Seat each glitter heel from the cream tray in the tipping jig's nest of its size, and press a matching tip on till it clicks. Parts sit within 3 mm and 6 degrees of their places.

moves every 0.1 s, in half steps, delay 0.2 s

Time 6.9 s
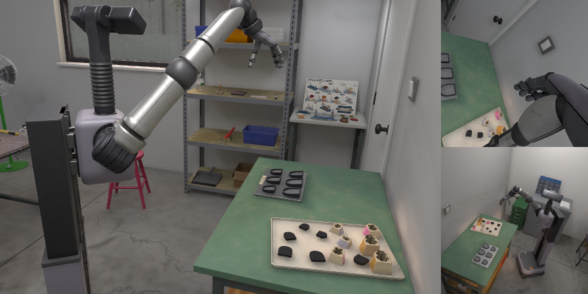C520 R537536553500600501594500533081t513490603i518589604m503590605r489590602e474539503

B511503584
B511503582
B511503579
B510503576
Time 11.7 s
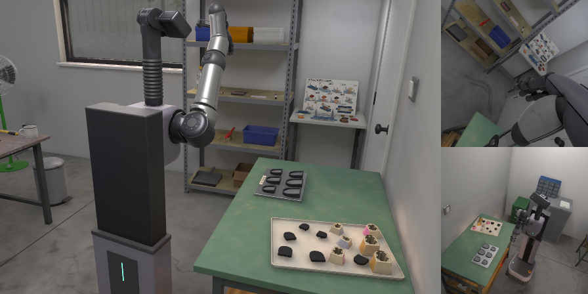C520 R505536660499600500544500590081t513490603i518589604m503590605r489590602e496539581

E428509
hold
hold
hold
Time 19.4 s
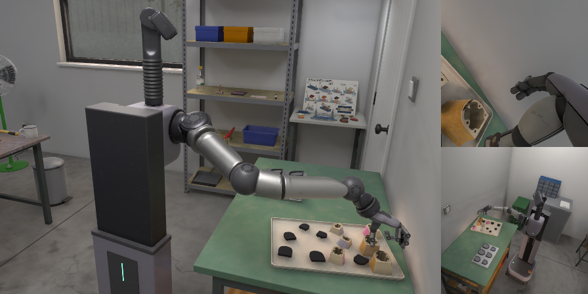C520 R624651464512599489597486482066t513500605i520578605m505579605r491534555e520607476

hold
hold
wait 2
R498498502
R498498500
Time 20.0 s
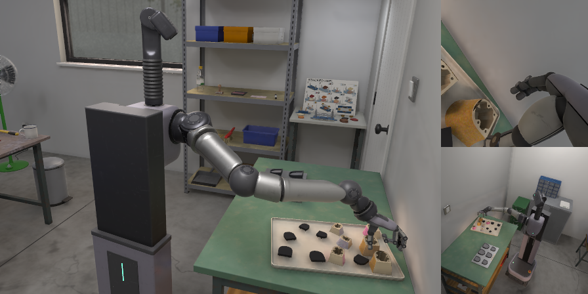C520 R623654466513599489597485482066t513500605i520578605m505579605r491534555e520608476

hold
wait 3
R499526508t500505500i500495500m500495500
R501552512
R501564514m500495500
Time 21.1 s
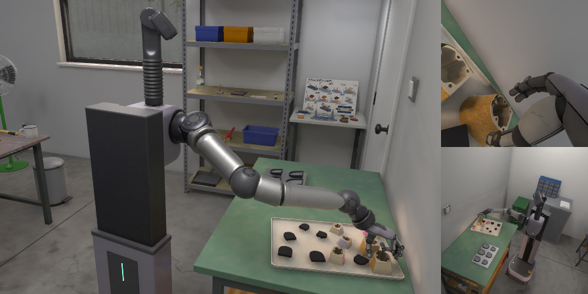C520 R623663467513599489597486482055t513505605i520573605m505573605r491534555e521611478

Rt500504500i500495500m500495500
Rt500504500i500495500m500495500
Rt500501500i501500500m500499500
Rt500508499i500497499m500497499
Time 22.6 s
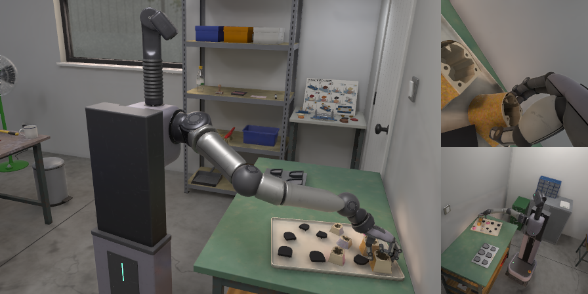C520 R624664468513599489597486482042t513511604i520565605m506566605r491534550e522609477

R489412537498490502500
R482432565496482502500
R476456596494474501500r500501499e479490486
R467476626492466499500e481500488
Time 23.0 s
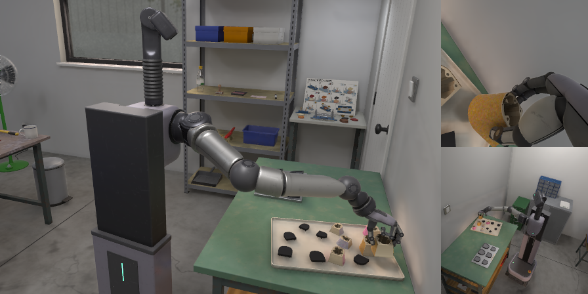C520 R623652469513599489598485483042t513511604i520565605m506565605r491534548e519603474

R459490647492460499500e487504493
R456496659490454499500
R454500665490452499500
R453500667490452499500
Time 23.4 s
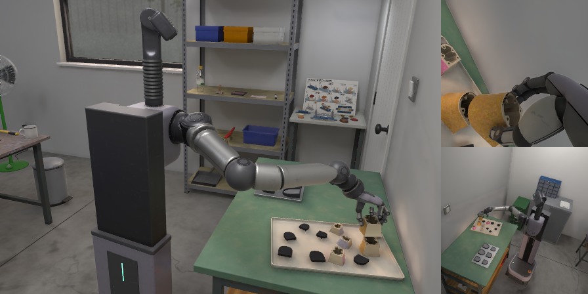C520 R619645487515598487599485502042t513511604i520565605m506565605r491535547e516602472

R453500669490452499500
R453500667492452497500e532496519
R453500667492452497500e538498523
R454500665492452495500
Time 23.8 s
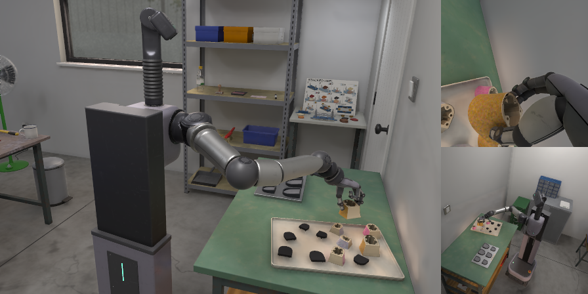C520 R611645514519597486595486529042t513511604i520565605m506565605r491535547e518601473

R453498667492452495500
R453498667492452495500
R451500666492452495500
R452500664493452493500
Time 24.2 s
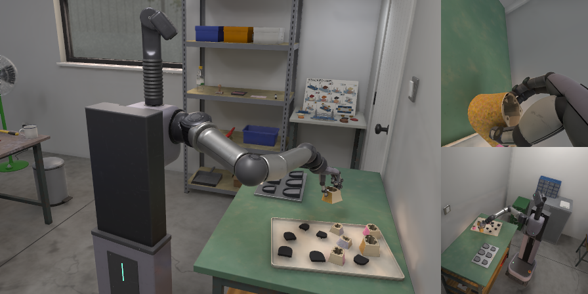C520 R604645541525596487583486554042t513511604i520565605m506565605r491535547e525600477

R454500663493452493500
R454500663495452492500
R454502663495452492500
R454510663495452492500
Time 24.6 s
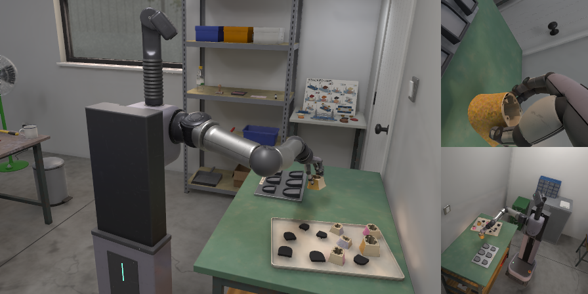C520 R597646568531594490565486575042t513511604i520565605m506565605r491535547e536596487

R457524651497456492500
R460544633497462494500
R469554604498470496500
R475550574498478496500
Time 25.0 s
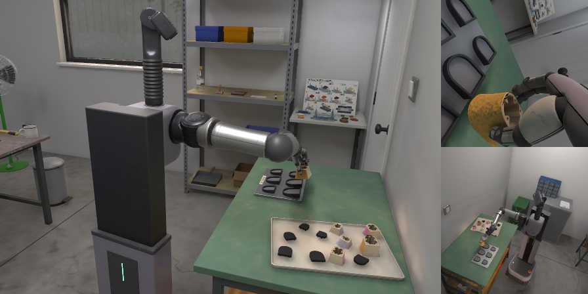C520 R590647594538593496542486590042t513511604i520565605m506565605r491535547e547591504

R484534545500486498500
R490518521500492498500
hold
hold
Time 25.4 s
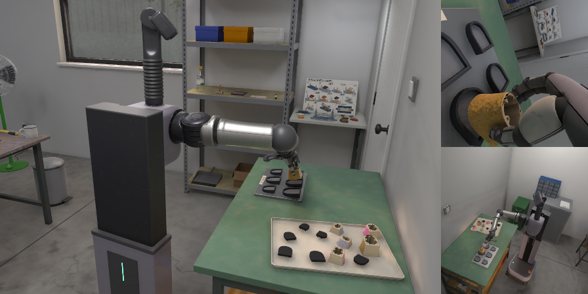C520 R586655609540592501529487595042t513511604i520565605m506565605r491535547e552589518

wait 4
R498498498
hold
hold
hold
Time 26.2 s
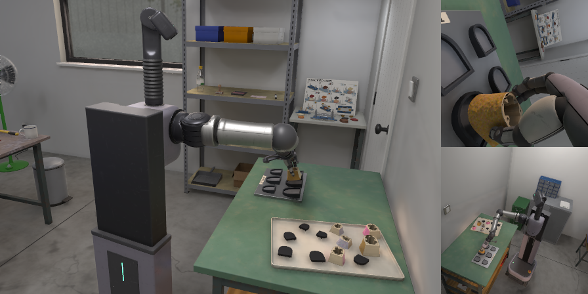C520 R586656610540591502527486595042t513511604i520565605m506565605r491535547e552589519

R504498502500500502500
R508500503498500502500
R508508503
R504516500498500502500
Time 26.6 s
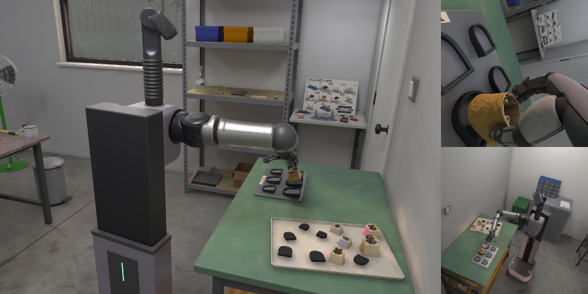C520 R586656609540592502527486595042t513511604i520565605m506565605r491535547e552589518

R498520500
R496520500
R494516501
R494512503502500504500
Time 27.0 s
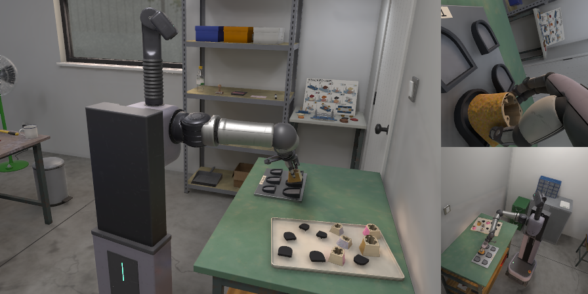C520 R587659610539592501527488595042t513511604i520565605m506565605r491535547e552589520

R500510500503500512500
R506508497506500523500
R508504497506500521500
hold
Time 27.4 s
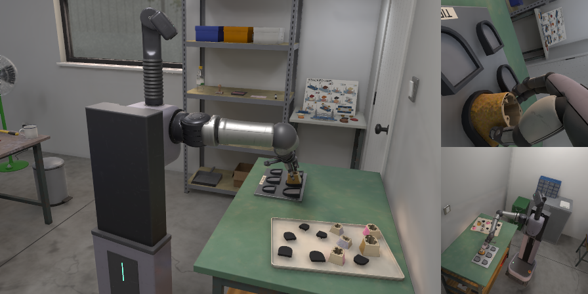C520 R587661610535594502528488595042t513511604i520565605m506565605r491535547e553589521

hold
hold
hold
Rt501516498i500492499m499492499
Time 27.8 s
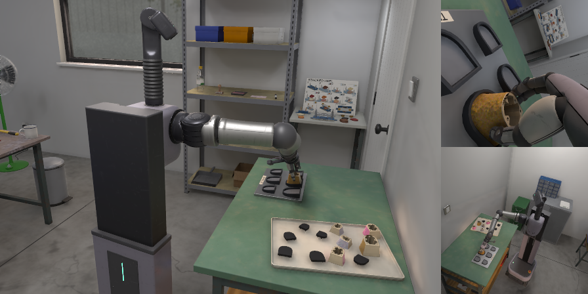C520 R588662610528596504529488595042t513511604i520565605m506565605r491535547e553589521

R498496500t500505500i500497500m500497500
Rt500499500i500501500m500501500
R498494500t500498500i500502500m500502500
R498484500t500497500i500504500m500504500
R498472498t500496500i500504500m500504500
R503454490500504500500t500495500i500507500m500507500r500499504
R510440477500508500500
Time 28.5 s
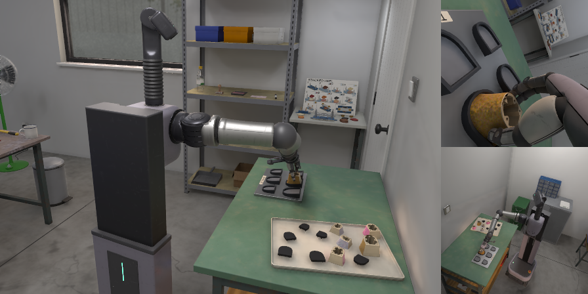C520 R588661609528596504529488595047t513508605i520568605m505568605r491535547e552589521

R522444450500518502500r500499505
R535456423498526502500r500499505
R550476392496538502500t499500500
R561488371496546502500
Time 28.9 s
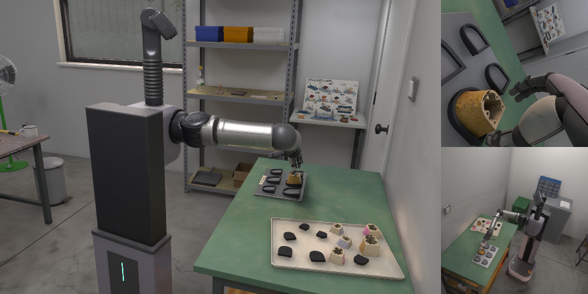C520 R589653606528596503532488594058t513504605i520574605m505574605r491534551e551588515

R569496355496552502500
R573498350496556504500
R574500346496556504500
R576500346496556504500
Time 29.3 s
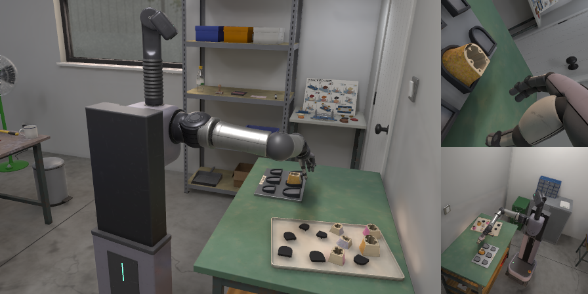C520 R597650590527596496550490586058t512503605i520575605m505575605r491534555e546593502

R576498346496556504500
R576498344496556504500
R576498344495556506500
R574500346495556506500
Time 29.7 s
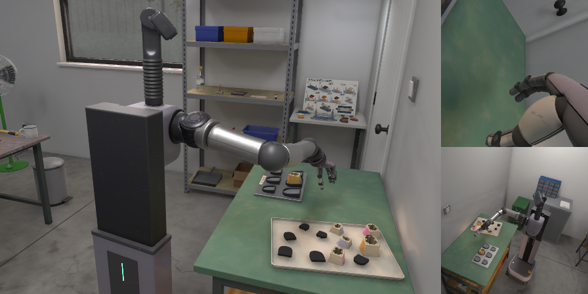C520 R611650561521597485577493563058t512504605i520575605m505575605r491534555e540597493

R574502348497554506500
R573510350498554504500
R566526363498548504500
R556544384498542504500
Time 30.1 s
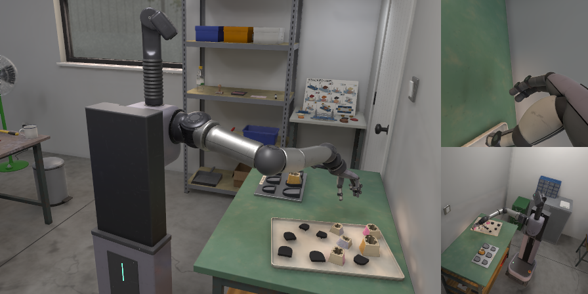C520 R622651538513597479592497540058t512504605i520575605m505575605r491534555e538598490

R542548415498530502500
R529540442498522500500
R515524469
hold
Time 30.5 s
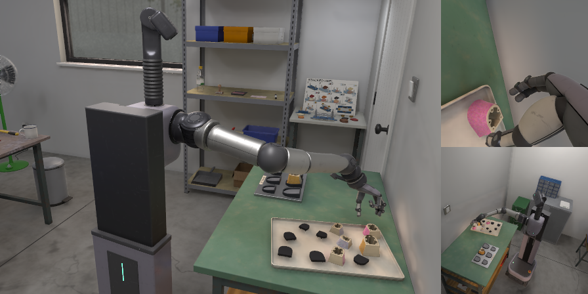C520 R633657515503597476599500512058t512504605i520575605m505575605r491534555e541597493

hold
hold
hold
hold
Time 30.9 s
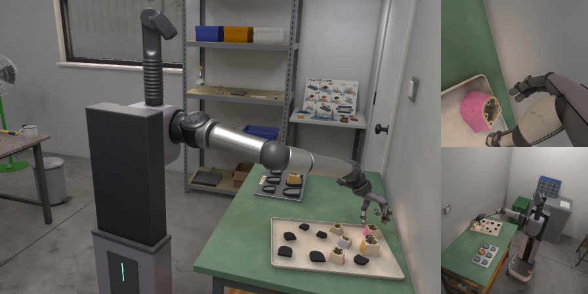C520 R635660511502597475600500507058t512504605i520575605m505575605r491534555e542596496

hold
hold
R498498504
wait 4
R498510502t500504500i500494500m500495500
R498524502500502500500
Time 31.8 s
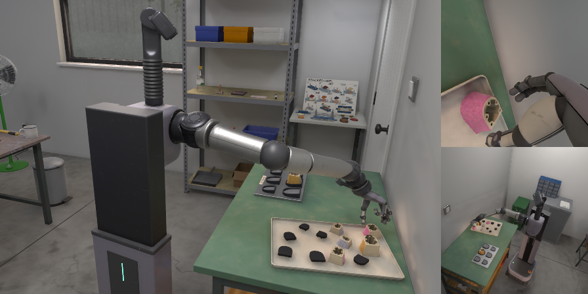C520 R635660511502597475600500507058t512504605i520575605m505575605r491534555e543596496

R498536502t500504500m500495500
R498540504t500504500i500495500m500495500
R497532506t500504500i500495500m500495500
R498522504t500504500i500495500m500495500
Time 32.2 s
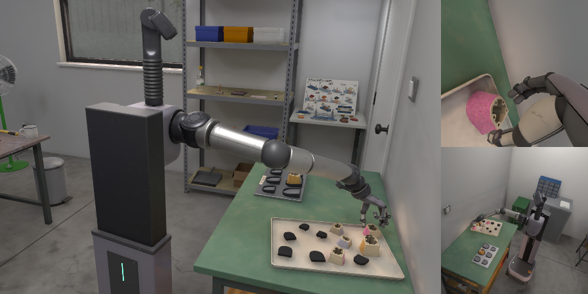C520 R635664511502597475600500506049t512507605i520569605m505570605r491534555e543596497

R498510504t500504500i500495500m500495500
Rt500504500i500495500m500495500
Rt500504500i500495500m500495500
Rt500499500i500501500m500495500
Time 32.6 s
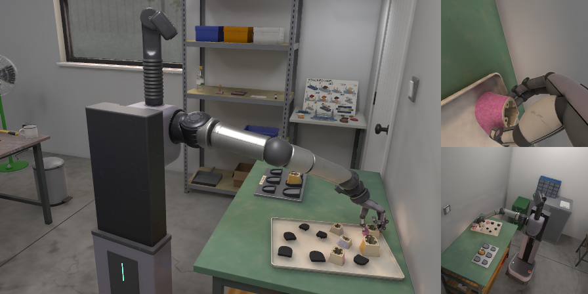C520 R635668512502597475600500506039t512512605i520563605m505563605r491534555e545595500

Rt501505499i500498499m500498499
Rt501513498i499495499m500496498r500500498
Rt502522496i499491498m500493497
Ri499490498m500491497r500500497
Rt501521496i499489498m499490497
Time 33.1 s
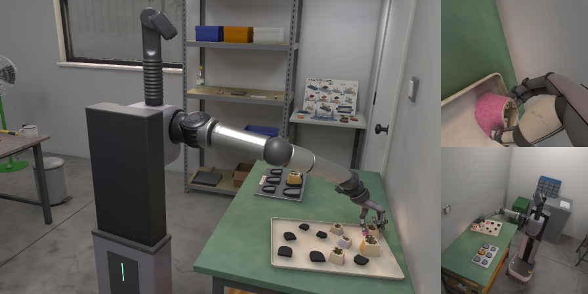C520 R635668512502597475600500506036t513513604i520561605m505561605r491534554e545595500

Rr500500498
R498492502r500500498
R498482502r500500498
R495462508500498500500
R490434519500496500500r500501498
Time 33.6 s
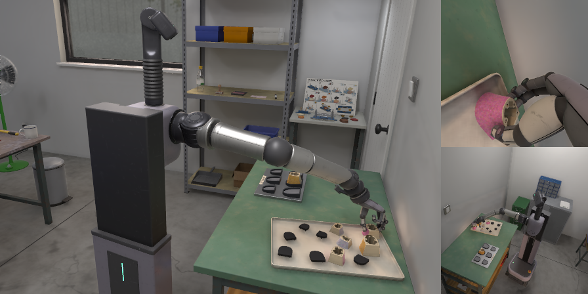C520 R635668512502597475600500506035t512513605i520561605m505560605r491534551e545595500

R482410543498488500500
R474394570494480499500
R463398601492472497500r500501498
R452414632490464497500
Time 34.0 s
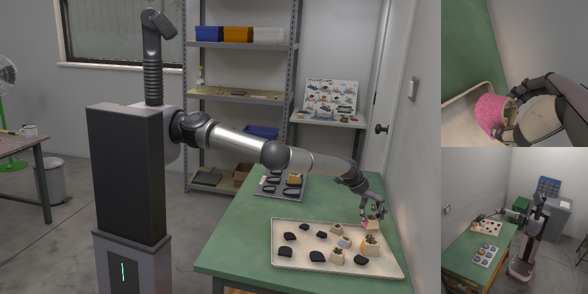C520 R634658516502597475600500510035t512513605i520561605m505560605r491535549e543596496

R446440654490458497500
R442466664488454497500
R441486668488454497500
R439496667490454495500
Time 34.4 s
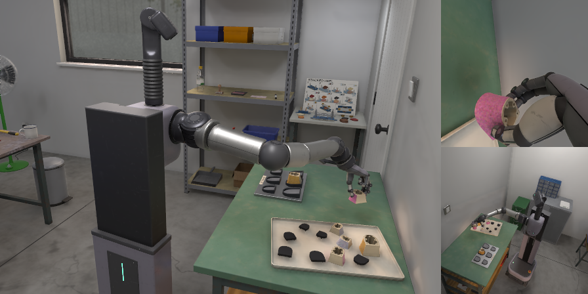C520 R627644536510595471596499530035t512513605i520561605m505560605r491535547e542596494

R439500669490454495500
R439498667493452493500
R439500667491452493500
R439500667493452493500
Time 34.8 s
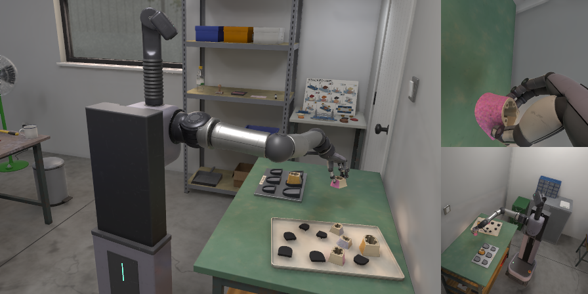C520 R618644564520593469585499553035t512513605i520561605m505560605r491535547e546592502

R437500665493454493500
R437498665493454491500
R439498665493454491500e515482608
R439498665495452492500e508486615
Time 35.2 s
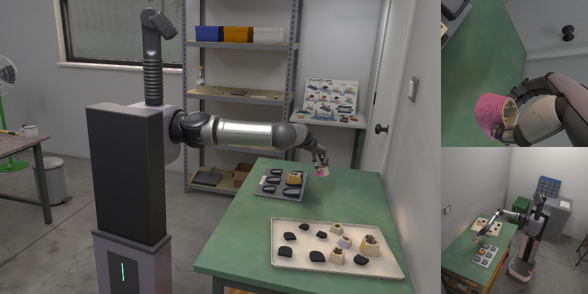C520 R609644591532590471567500574035t512513605i520561605m505560605r491535547e551587516

R440508659495454492500
R445522648497458492500
R453542622497464492500
R464564593499472494500
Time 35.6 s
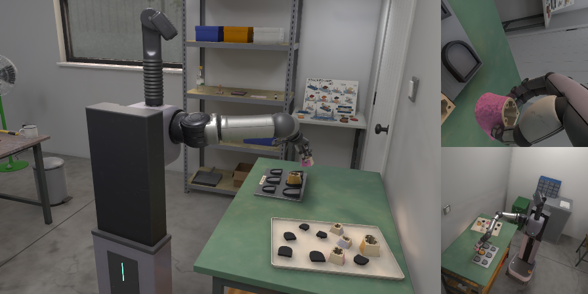C520 R600644618543587478546500589035t512513605i520561605m505560605r491535547e553584534

R475570562500482496500
R485560533500490498500
R493538513
R496518502
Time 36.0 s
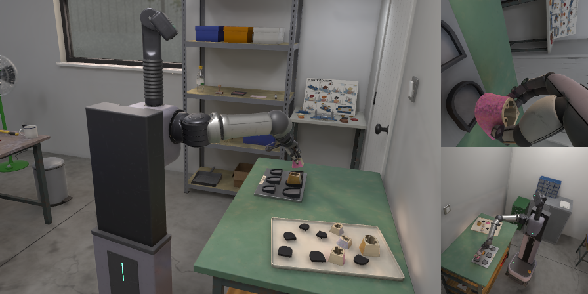C520 R594654634549586484532500595035t512513605i520561605m505560605r491535547e551586550

hold
hold
hold
hold
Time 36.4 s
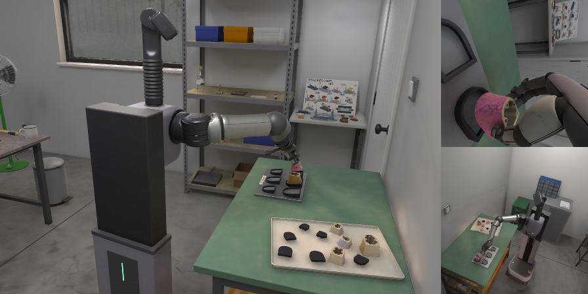C520 R594658635549586484531500595035t512513605i520561605m505560605r491535547e550588553

hold
R498498498
hold
R498498496
R498496498
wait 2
R498498500
R498500500
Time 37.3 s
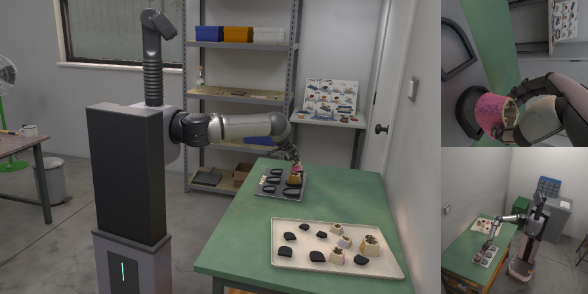C520 R594658634549586484531500595035t512513605i520561605m505560605r491535547e551588552

R500510500502500502500
R502520498502502502500
R502526498
R500522500502502502500
R494516501
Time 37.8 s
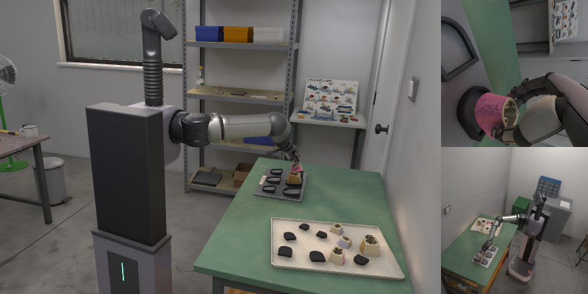C520 R594659634549586485531500595035t512513605i520561605m505560605r491535547e551588553

R492512501502500504500
R498508500503500514500
R504506496506500523500
R508502497506500521500
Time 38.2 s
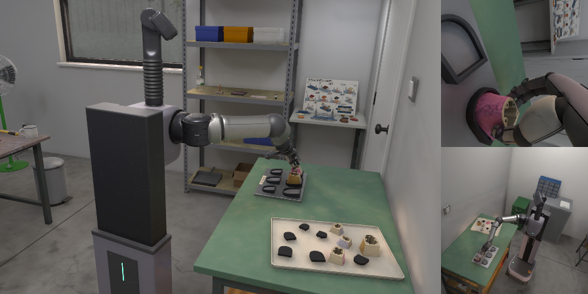C520 R594663634547587485532499595035t512513605i520561605m505560605r491535547e550590554

R504500496505500512500
hold
Rm501491498r500501500
hold
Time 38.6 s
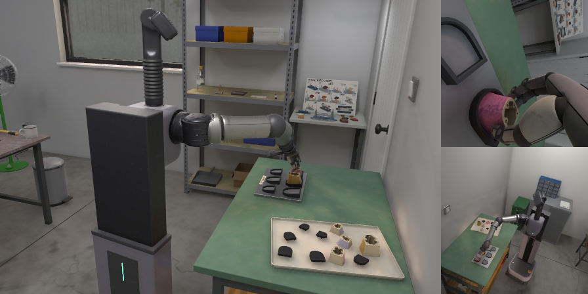C520 R595664634538592487532500595035t512513605i520561605m505560605r491535547e550590554

hold
R498498500t500511499i499494499m500495499
Rt500499500i499500500m499500500r500499500
R498496500t500499500i500502500m499501500
